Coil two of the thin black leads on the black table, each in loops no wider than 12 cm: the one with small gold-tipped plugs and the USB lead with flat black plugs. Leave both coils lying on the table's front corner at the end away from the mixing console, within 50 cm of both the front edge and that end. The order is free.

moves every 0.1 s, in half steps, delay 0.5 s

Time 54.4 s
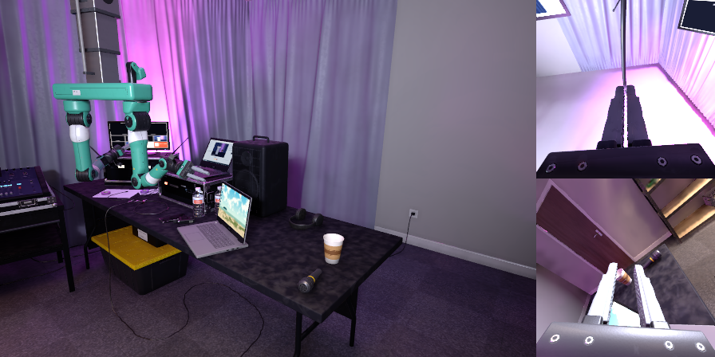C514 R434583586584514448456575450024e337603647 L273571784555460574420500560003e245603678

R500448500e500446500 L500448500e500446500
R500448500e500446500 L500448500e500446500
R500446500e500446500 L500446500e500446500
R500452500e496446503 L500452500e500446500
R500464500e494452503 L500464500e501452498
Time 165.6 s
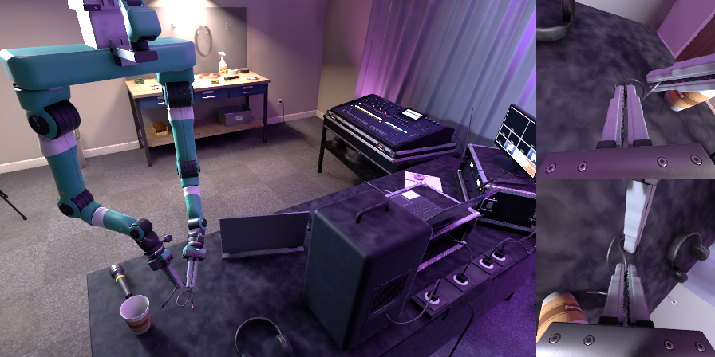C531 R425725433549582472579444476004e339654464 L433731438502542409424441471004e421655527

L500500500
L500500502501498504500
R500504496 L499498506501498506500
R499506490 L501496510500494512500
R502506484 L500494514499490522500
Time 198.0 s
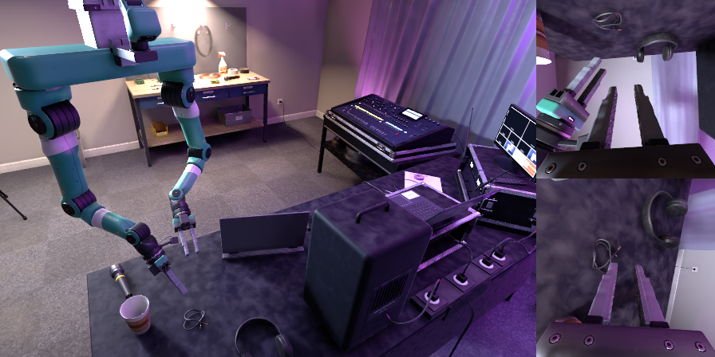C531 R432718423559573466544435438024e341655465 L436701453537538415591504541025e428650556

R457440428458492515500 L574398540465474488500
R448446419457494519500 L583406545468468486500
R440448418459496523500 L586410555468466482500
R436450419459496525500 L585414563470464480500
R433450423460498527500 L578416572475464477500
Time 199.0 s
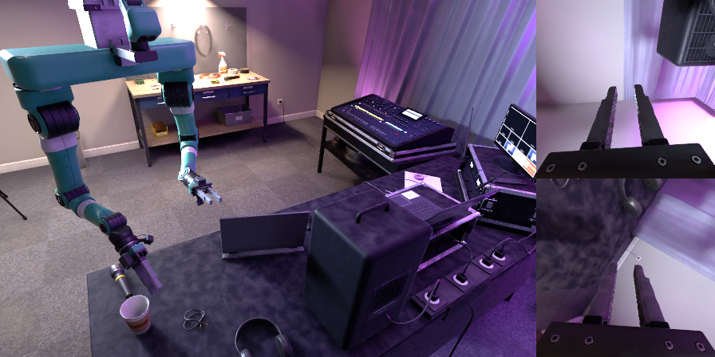C531 R418691401561554442562422492024e332652473 L459654470558487420581510558025e413640576

R422450450467500534500 L535426508482490464500
R421452456467502536500 L531420494481498459500
R417454457469502536500 L529422481483506456500
R413454457471506537500 L528430473490512454500
R404456450473512537500 L529444465500518456500
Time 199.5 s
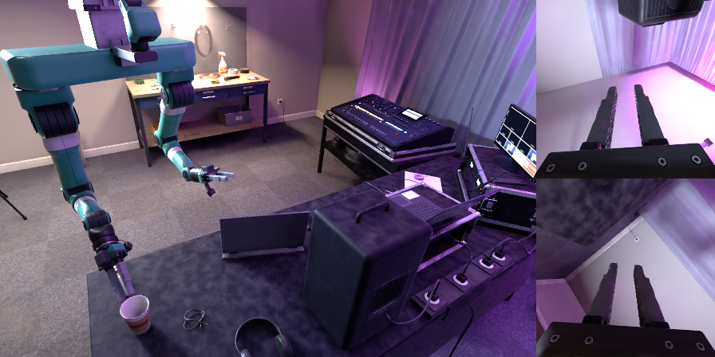C531 R403680388551549429578438513024e334652479 L471638485570466438567503574025e390639567

R392458444475518535500 L533460462511522461500
R378462440480524534500 L543484463522524469500
R368464441482528534500 L555506467533522478500
R360466446484530534500 L566528474540520489500
R356466456486532534500 L574542485545516498500
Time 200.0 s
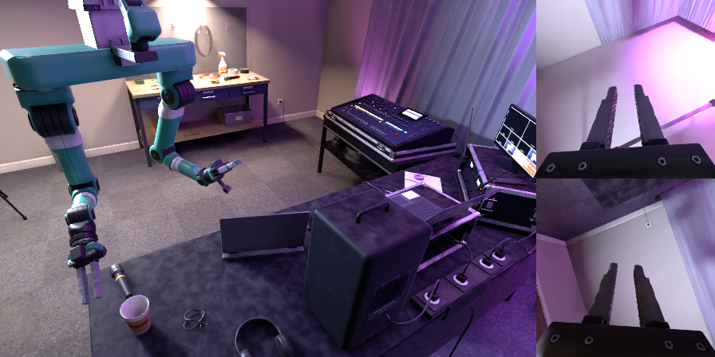C531 R386670378538543418591464523024e337651484 L477623482555440443567492574025e390647549

R351466465488532535500 L583554500547512508500
R350466475492532535500 L587562515546506516500
R349466485494532535500 L589566529546502522500
R347466495496534534500 L588568541543498526500
R348466505498534534500 L586566555541492529500
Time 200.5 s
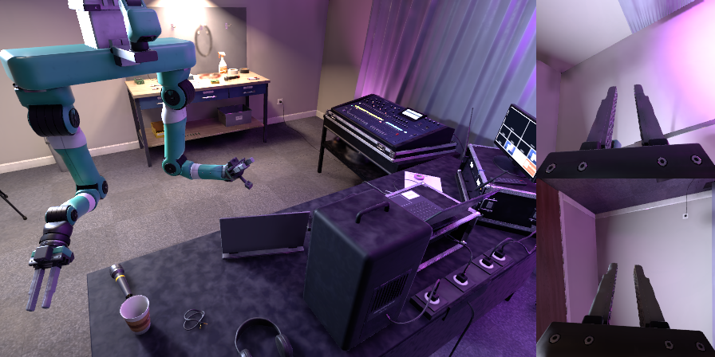C531 R361663366513537408599490510024e345652483 L487621476533443424574466558025e406654534

R349466513500534534500 L581566565538488531500
R350466523501534536500 L577562574534486533500
R351466534504534535500 L572560582532484534500
R353468544506534535500 L568558587530482536500
R356468552508534533500 L561554592528478536500
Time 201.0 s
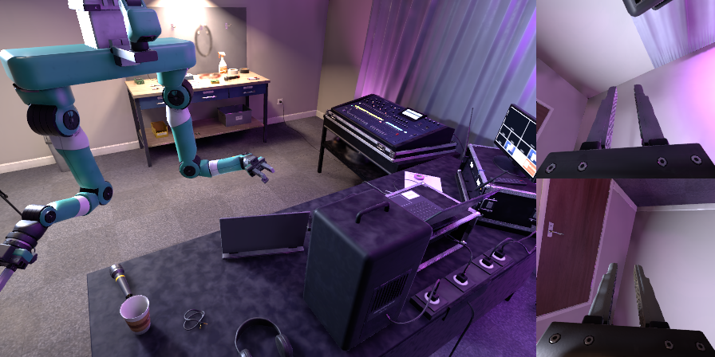C531 R330655362484531406598515488024e350653478 L505634480535474410581459543025e423655531

R361468561510534533500 L556552598526476535500
R366466568510534532500 L552548603524474535500
R369466576512534532500 L545546608522474537500
R374466585514534530500 L540542612520472537500
R380468592516534530500 L532538615518470536500
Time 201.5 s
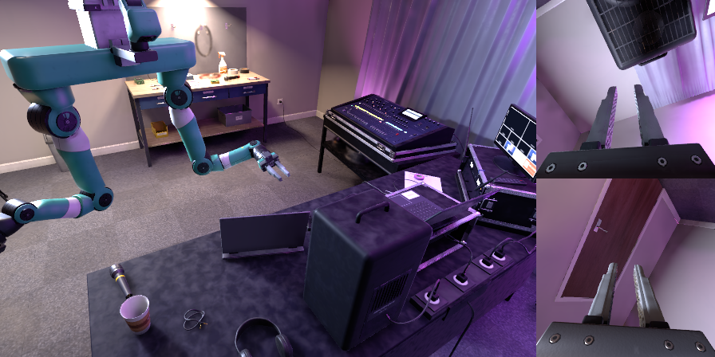C531 R297648369454525415585541466024e353654471 L522648498547508412585471543025e436653536

R387468597519534529500 L526534616518468534500
R399470598519532525500 L519532617516468534500
R414472592517530522500 L514530617514466534500
R436478573512524516500 L508526612512468532500
R458484549509516511500 L503520601509470527500
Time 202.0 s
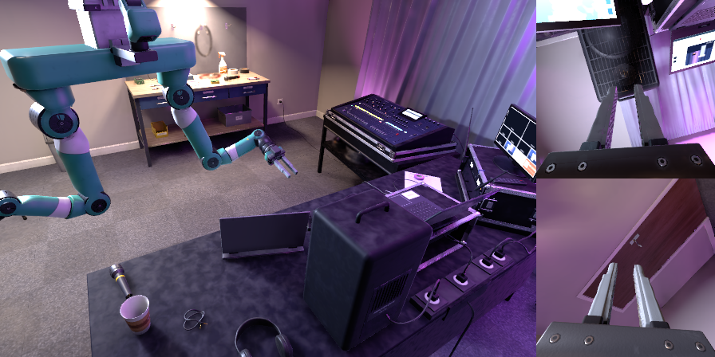C531 R272641383433519428566560454024e352655467 L530657519556532424582484554025e442651541

R476492527 L502514577507476521500
L499508552504484513500
hold
R500500500500502500500 L499502512502496502500
hold
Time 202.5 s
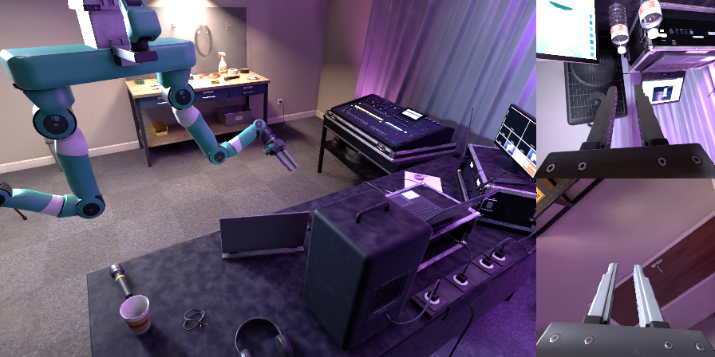C531 R254636401418515445546574451024e350655464 L534663543561553442570497571025e447648548

hold
hold
hold
B500502500
B501505500
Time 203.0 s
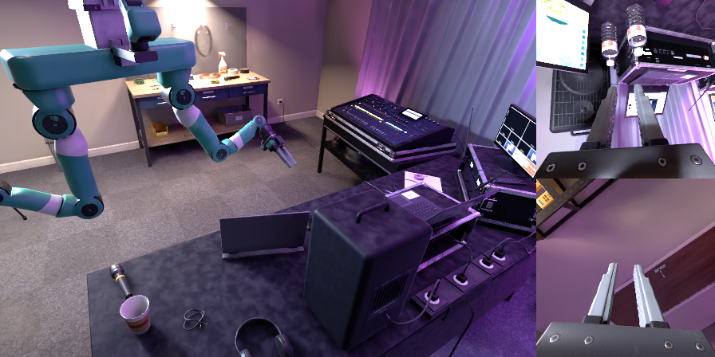C531 R252635403416514448543576451024e350655463 L533665552562559449563500577025e448647551

B501509499
B502514498
B503519498
B503524498
B503528497
B504533496
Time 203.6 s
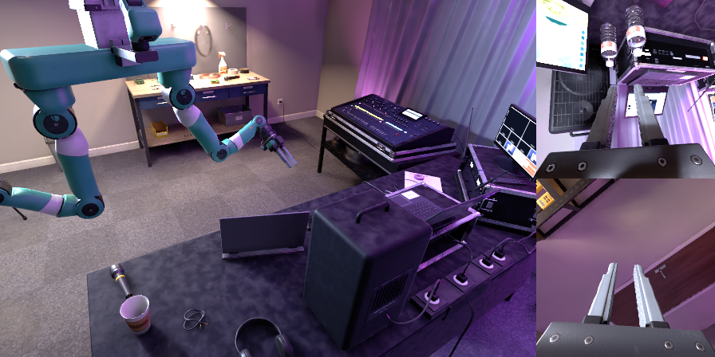C531 R253635404416514448543576451024e351655465 L535665552562559449563500577025e450647553

B505537496
B506541496
B506545496
B506549495
B507552494
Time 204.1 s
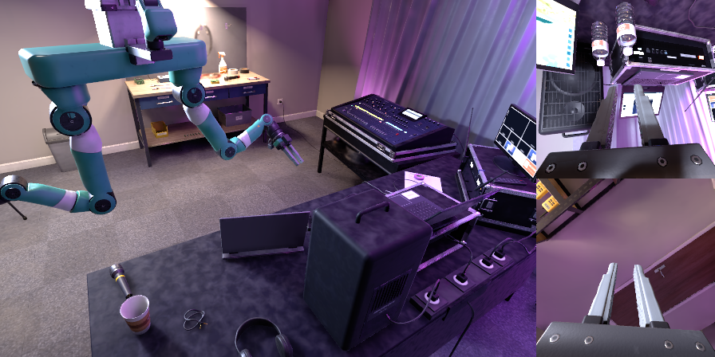C531 R261635411415514449543576451024e359655471 L543665557562559449564500577025e458647558

B508556494
B508559494
B508562494
B509564493
B509566493
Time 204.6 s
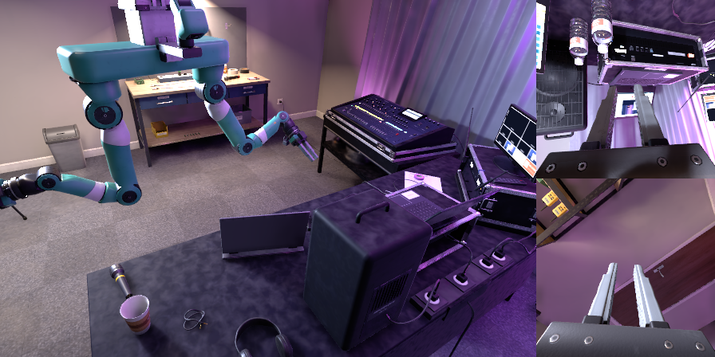C531 R280635429414514450542576450024e382655488 L566665570561559447565500576025e483647573

B509568493
L500500500 B509571493
B510572492
B510573492
B510574493
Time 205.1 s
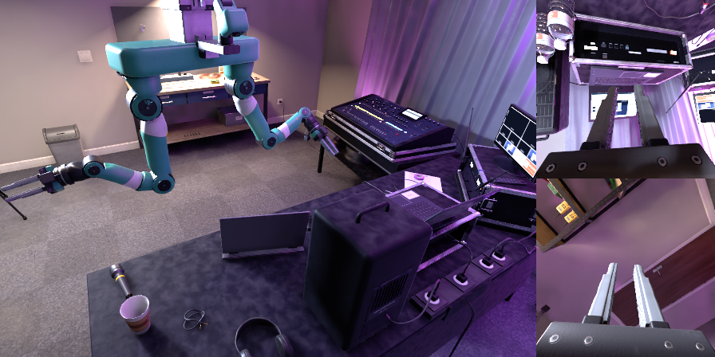C531 R306635451413514452540576449024e410655508 L595665585560559446567500574025e513647591

B510574493
B510574492
B510574492
B510574492
B510573492
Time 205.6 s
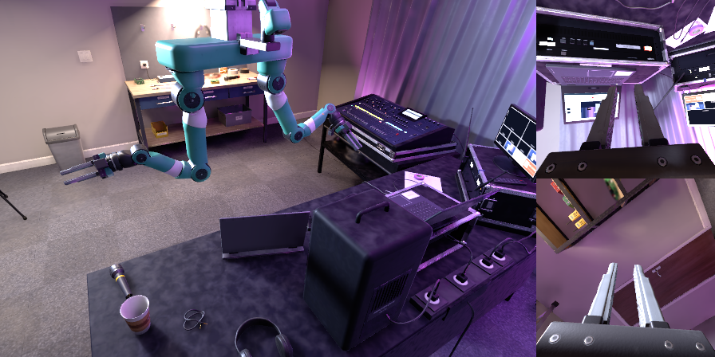C531 R333635473412514455539576448024e436655526 L626665600558559444569500572025e541647606

B510572493
L500500500 B510570493
B509569493
B509567493
B509564493
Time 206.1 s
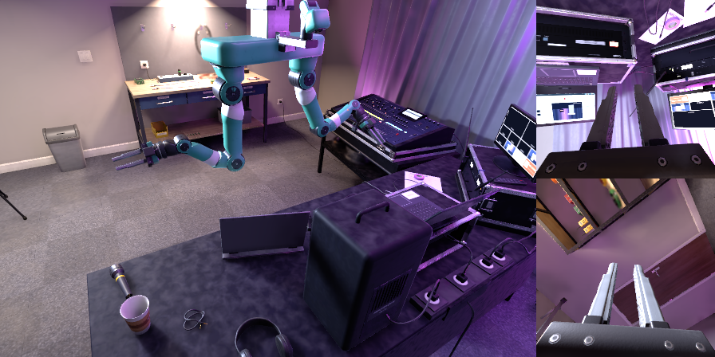C531 R366635499411514457538576447024e470655548 L662665617557559443571500570025e577647626

B509562493
B508559494
B507556495
B507553495
B507549495
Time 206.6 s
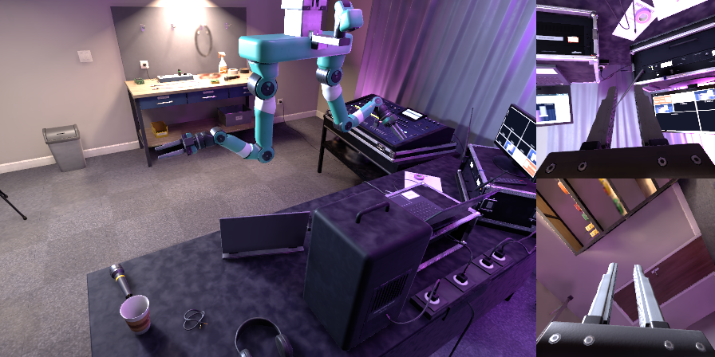C531 R400635524410514460536576446024e508655572 L700665633555559441573500568025e618647646

B506545495
R498498500 B505541495
B505537496
B504533497
B504529497
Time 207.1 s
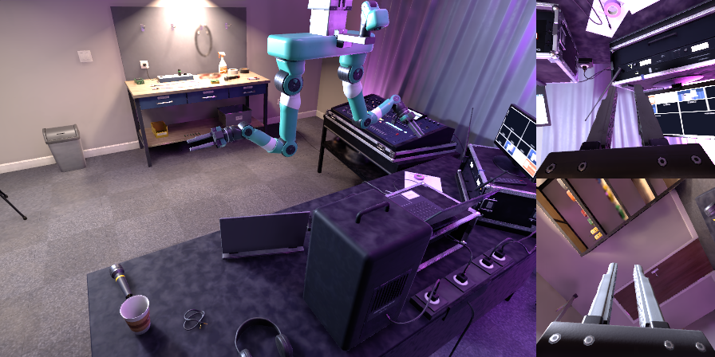C531 R426635541409514462535576445024e535655587 L728665644554559440575500566025e646647658

B503524497
B503519498
B502514499
hold
hold
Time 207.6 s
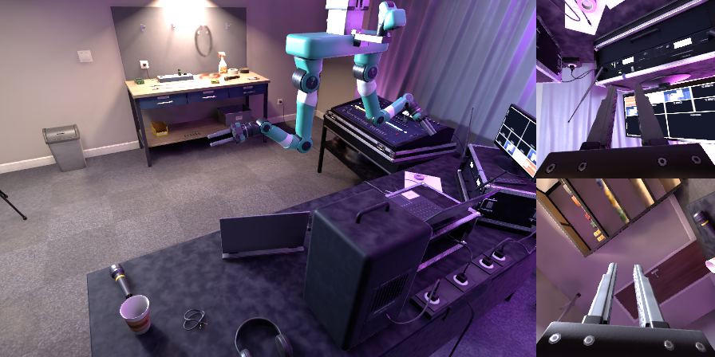C531 R444635553408514463534576444024e552655596 L747665651553559439576500565025e664647666

hold
hold
hold
hold
hold
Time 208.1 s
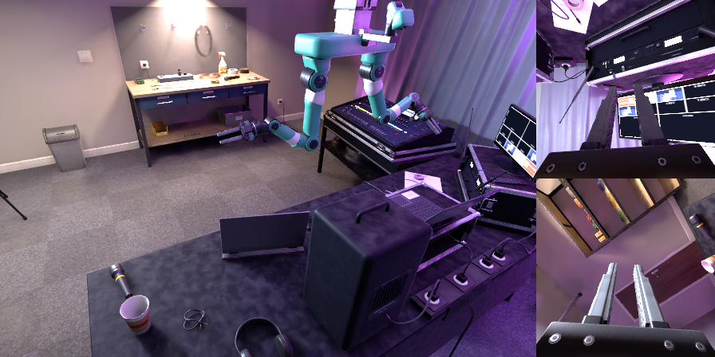C531 R451635557408514464534576444024e557655599 L754664653552559439576500565025e670647668

R500508500e500506500 L500506500e500506500
R500518500e500518500 L500518500e500518500
R500532500e500534500 L500534500e500534500
R500546500e500546500 L500546500e500546500
R500558500e504552500 L500558500e498554500
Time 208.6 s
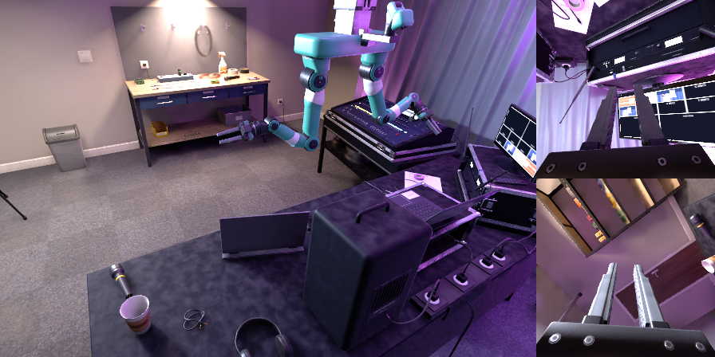C531 R450635557408514464534576444024e557655599 L754665653552559439576500565025e670647668

R500566500e506554503 L500566500e496556498
R500564500e506554503 L500564500e498556500
R500560500e502554500 L500558500e498554500
R500556500e500554500 L500554500e500554500
R500554500e500554500 L500554500e500554500
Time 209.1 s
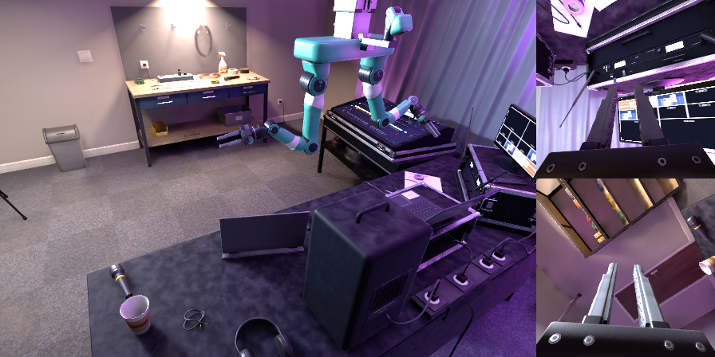C531 R450641557408514464534576444024e557659599 L754670653552559439576500565025e670651668

R500552500e498554500 L500552500e500554500
R500552500e498554500 L500552500e500554500
R500552500e500554500 L500552500e500554500
R500552500e500554500 L500554500e500554500
R500552500e500554500 L500552500e500554500
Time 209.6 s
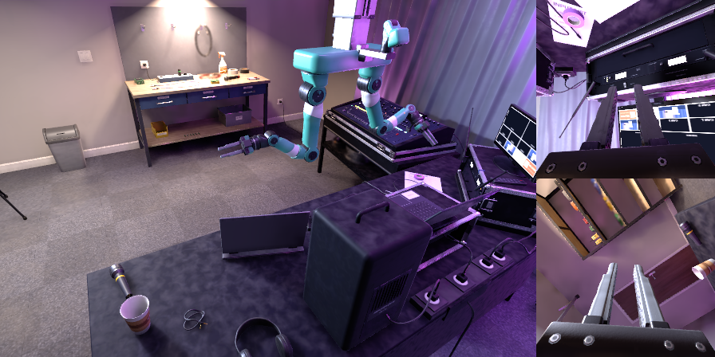C531 R450654557408514464534576444024e558671600 L754683653552559439576500565025e669663668

R500554500e500554500 L500554500e500554500
R500552500e500554500 L500552500e500554500
R500552500e500554500 L500552500e500554500
R500552500e498554500 L500552500e500554500
R500548500e496554500 L500548500e502554500
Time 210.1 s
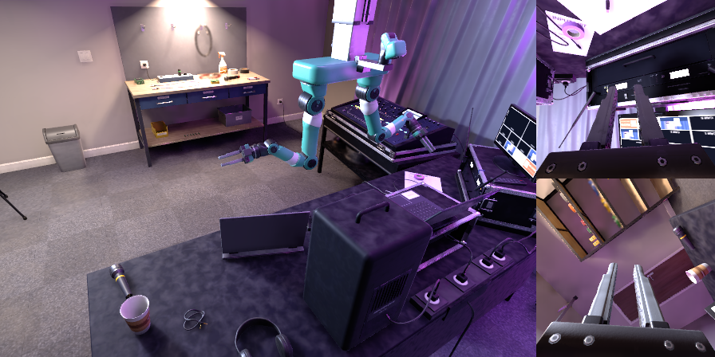C531 R450665557408514464533576444024e558682600 L754694653552559439576500565025e669674668

R500538500e494552497 L500538500e504550502
R500524500e494536497 L500524500e504534502
hold
hold
hold
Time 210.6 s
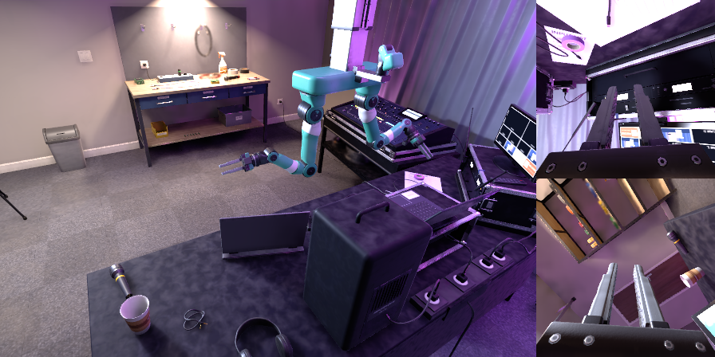C531 R450676557408514464534576444024e558693600 L754705653552559439576500565025e669685668

hold
L502512498502502500500
R500502500 L507524493502504502500
L512548485505508505500
L515570476507512507500
L512594467511516507500
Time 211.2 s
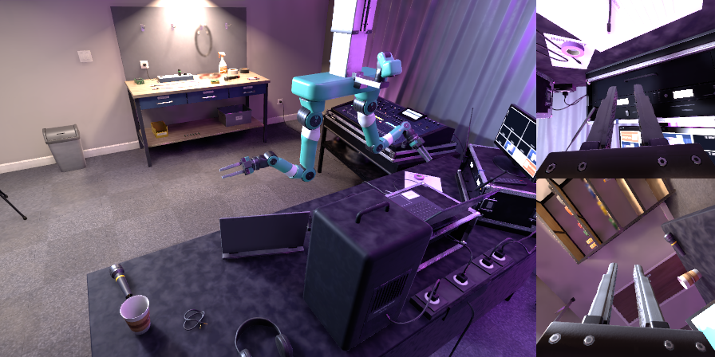C531 R450680557408514464534576444024e557700599 L754709653552559439576500565025e670692668

L507610461515520510500
L499610460515522510500
L493600463515522510500
L489574472511516507500
L492550481510510503500
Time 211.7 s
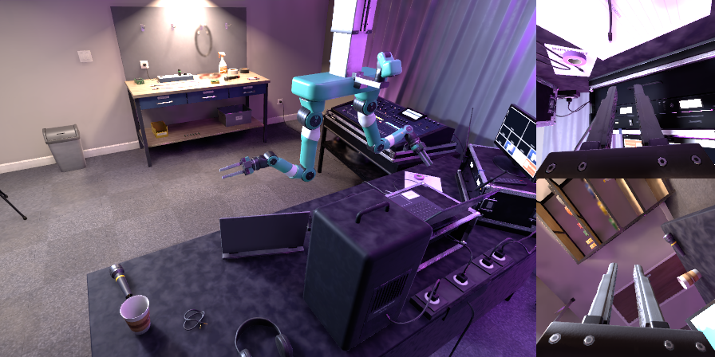C531 R450680557408514464534576444024e557700599 L756718651547562438579500561025e672691668

L495526489506506503500
L497512496
hold
hold
hold
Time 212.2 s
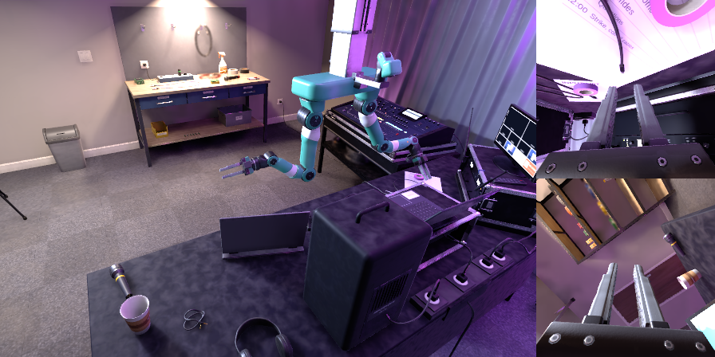C531 R450680557408514464534576444024e557700599 L755738643534571438588500548025e677688665

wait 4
L500506496
L503514490502500500500
L509528479504500500500
L513536473506500503500
L513540475
L510538481
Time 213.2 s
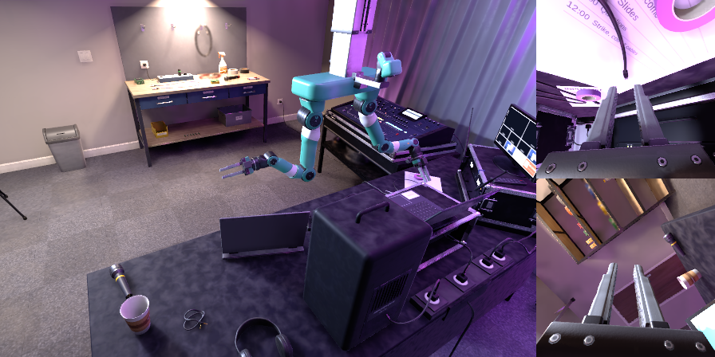C531 R450680557408514464534576444024e557700599 L755740642533572439588500547025e677688665

L505532491
L502522496
hold
hold
hold
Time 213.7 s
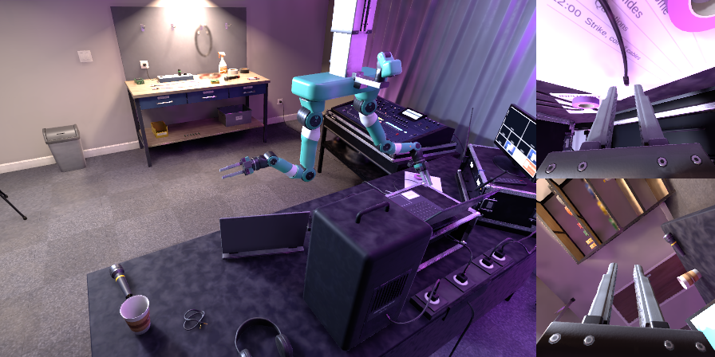C531 R450680557408514464534576444024e557700599 L757746638532574440588500547025e680687663

L500502500502500500490
L500502500502500500490
L500502500500500500490
L498502500500500500492
L498502500500500500493
L498502500500500500493
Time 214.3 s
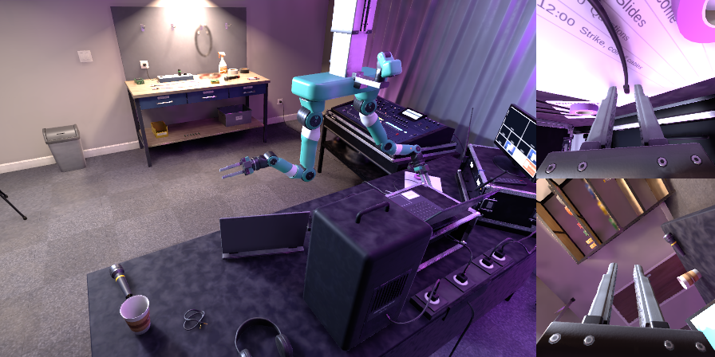C531 R450680557408514464534576444024e557700599 L757750637532574441588500547025e681686663

hold
L500502500
hold
hold
hold
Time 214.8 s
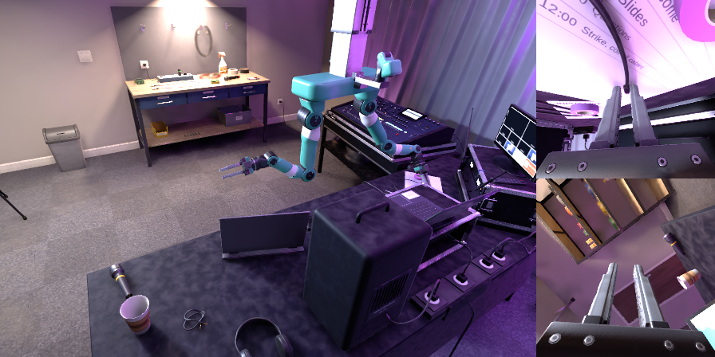C531 R450680557408514464534576444024e557700599 L757750637532574441588500547009e681686663

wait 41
L501492504498498500500
L503476510496494498500
L506446519493490495500
L507418527489484493500
L502392534485482492500
L492376535483480490500
L478374530483482490500
L468380516484488486500
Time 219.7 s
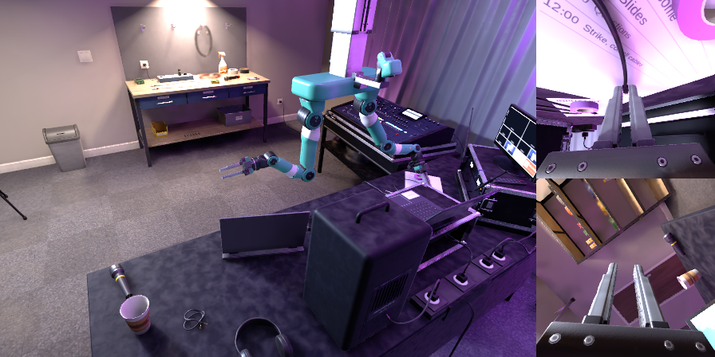C531 R450680557408514464534576444024e557700599 L758746638534573440587500549009e680687663

L469396490482496482500
L476410463481504477500
L488424438477512471500
L494432421476518467500
L495436415474518465500
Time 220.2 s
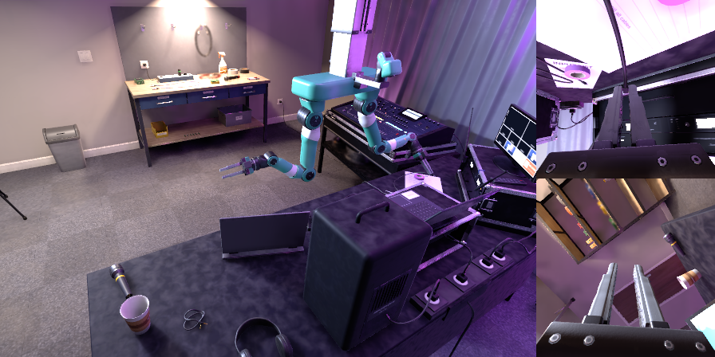C531 R450680557408514464534576444024e557700599 L756722645547564439580499560009e670692665

L493434414472516464500
L488432418470514464500
L486428422470514464500
L483426427468512466500
L480422435466508467500
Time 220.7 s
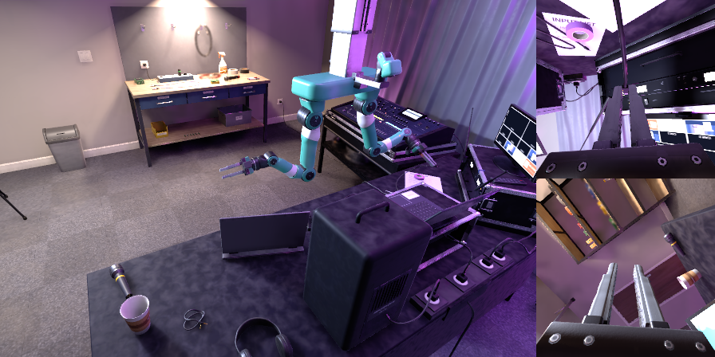C531 R450680557408514464534576444024e557700599 L753706633553543427583492555009e665695662

L475420442464506469500
L472420448462504469500
L471420456461500471500
L472420464459498475500
L471422474458496479500
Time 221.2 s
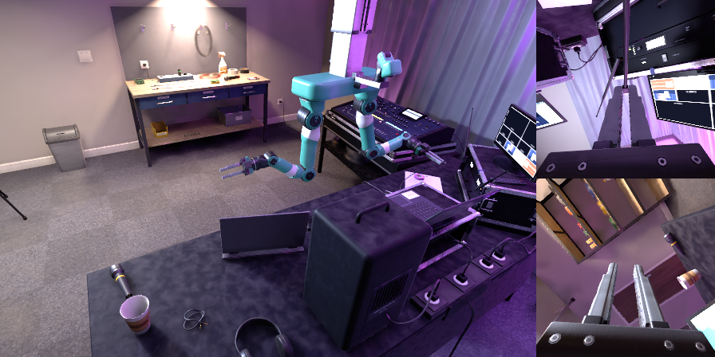C531 R450680557408514464534576444024e557700599 L750691617553513416584482550009e660697658

L472424484456494480500
L474430495455490486500
L477438503455488490500
L480452512458486497500
L486464514464488499500
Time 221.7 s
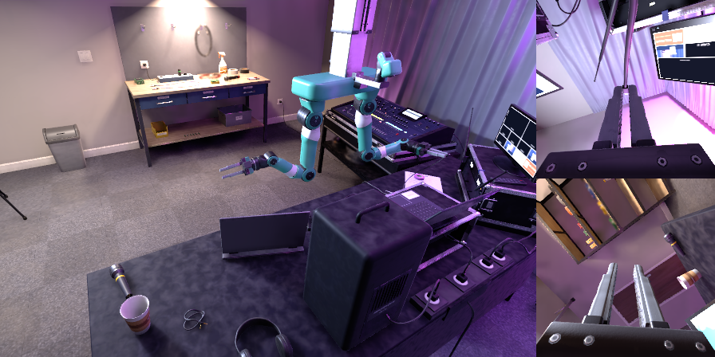C531 R450680557408514464534576444024e557700599 L745676608552482417581479555009e654698655

L492478513473490503500
L497488510481492504500
L497494506490496503500
hold
L500500502498500500500
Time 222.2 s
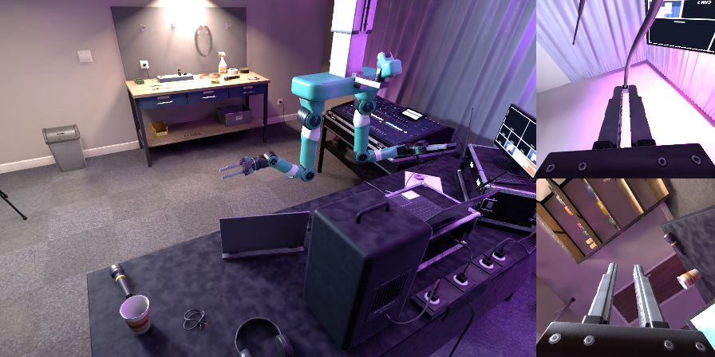C531 R450680557408514464534576444024e557700599 L739662608556452432574493567009e645700653

hold
hold
hold
R500498500 L500498500
R500492500e500492500 L500492500e500492500
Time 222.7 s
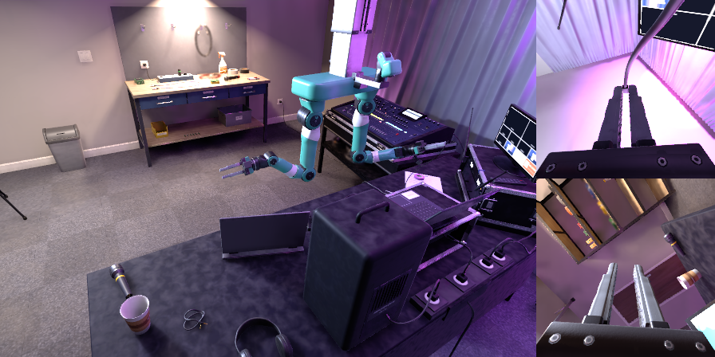C531 R450680557408514464534576444024e557700599 L739661609559448438572500569009e642700653

R500484500e500484500 L500484500e500484500
R500474500e500474500 L500474500e500474500
R500466500e500464500 L500466500e500464500
R500456500e500456500 L500456500e500456500
R500448500e500450500 L500448500e500450500
R500440500e496448500 L500440500e500448500
R500438500e494446497 L500436500e500446500
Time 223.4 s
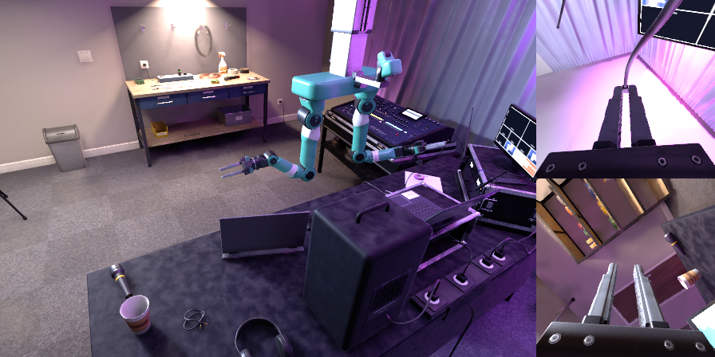C531 R450679557408514464534576444024e557699599 L739660609559448438572500569009e642699653

R500438500e496446498 L500438500e500446500
R500444500e498446500 L500442500e500446500
R500446500e500446500 L500446500e500446500
R500448500e500446500 L500446500e500446500
R500446500e500446500 L500446500e500446500
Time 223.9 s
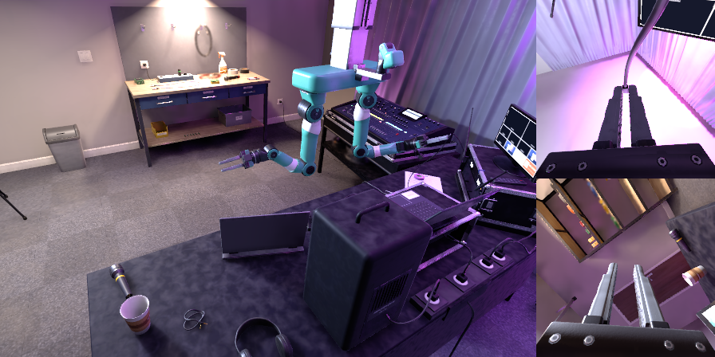C531 R450668557408514464533576444024e556688599 L739649609559448438572500569009e643688653

R500448500e502446500 L500446500e500446500
R500446500e500446500 L500446500e500446500
R500448500e502446500 L500446500e500446500
R500444500e500446500 L500444500e500446500
R500446500e500446500 L500446500e500446500
